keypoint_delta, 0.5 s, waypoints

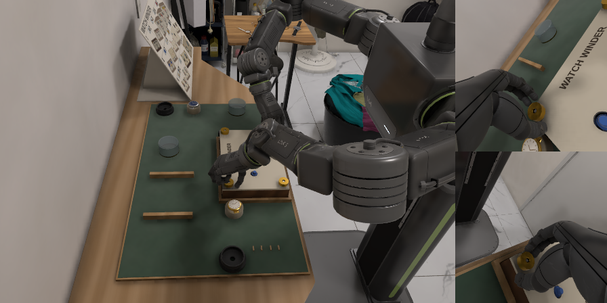R 148 651 834, 0 100 0, 54 0 -84, 33, tips 13 17 104, 20 62 105, 5 62 105, -8 33 55, -18 33 50. L 21 652 615, 0 100 0, 96 0 -29, 33, tips 12 -17 105, 20 -62 105, 5 -62 105, -8 -34 55, -18 -33 50. Base. Camera 1539, 2 67 75, 100 -3 0

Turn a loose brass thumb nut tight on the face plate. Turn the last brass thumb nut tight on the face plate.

R502500499509500490492500511t500507500i500492500m500491500r500500499l500500500 L501500500486499503515499496t500492500i499509500m500509500r500501499l500500500 B500500500
